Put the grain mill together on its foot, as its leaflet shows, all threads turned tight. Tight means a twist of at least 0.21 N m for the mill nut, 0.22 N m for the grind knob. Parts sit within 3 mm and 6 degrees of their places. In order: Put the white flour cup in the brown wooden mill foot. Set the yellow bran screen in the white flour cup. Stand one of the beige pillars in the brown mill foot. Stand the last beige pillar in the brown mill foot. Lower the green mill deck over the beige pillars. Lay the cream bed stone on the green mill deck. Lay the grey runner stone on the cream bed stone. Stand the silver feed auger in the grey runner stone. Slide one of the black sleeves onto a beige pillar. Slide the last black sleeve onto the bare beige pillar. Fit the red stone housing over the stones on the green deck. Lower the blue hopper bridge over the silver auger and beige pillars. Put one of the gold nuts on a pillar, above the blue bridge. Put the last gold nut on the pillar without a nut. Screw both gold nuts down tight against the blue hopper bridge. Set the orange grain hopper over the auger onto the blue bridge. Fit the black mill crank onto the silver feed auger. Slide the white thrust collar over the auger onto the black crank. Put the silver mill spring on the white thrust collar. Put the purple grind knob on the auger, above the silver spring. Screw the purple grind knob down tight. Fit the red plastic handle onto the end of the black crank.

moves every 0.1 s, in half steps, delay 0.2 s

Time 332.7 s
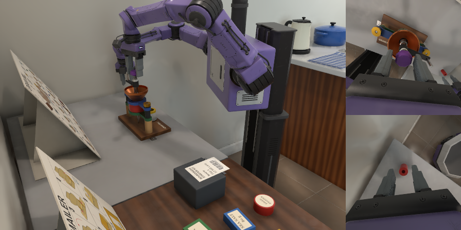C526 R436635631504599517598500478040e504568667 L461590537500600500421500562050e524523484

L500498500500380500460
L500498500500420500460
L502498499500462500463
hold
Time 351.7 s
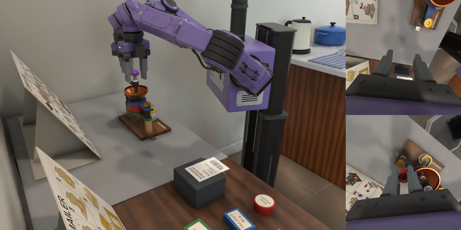C526 R450593556503598517598500478022e492536618 L468580490500600500584500555049e533543440

hold
hold
R501498502500500500500
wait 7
R503500501500500500512
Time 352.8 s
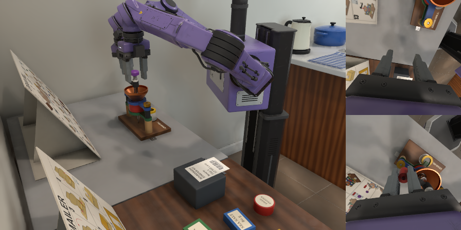C526 R450594556504598517597500478022e492537619 L468580490500600500584501555049e533543440

R503498501501498497500
R503478501
R503452503501500497506
R504422514
R509402531500500500509
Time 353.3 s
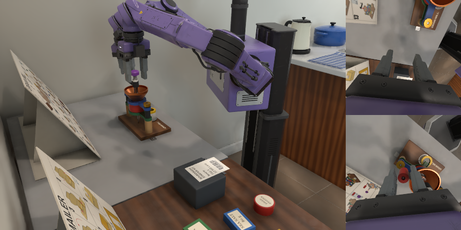C526 R450594556504598517598499478034e492536618 L468580491500600499584501555049e533543440

R515398561e539464540
R522410586500500500505e543468564
R527440608e543482588
R530470615e541492600
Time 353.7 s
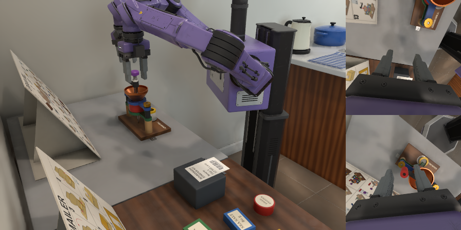C526 R451580560504598517598499478048e497531620 L468580490500600500584500555049e533543440

R529490607e537504595
R524498590
R516500558
R508502529
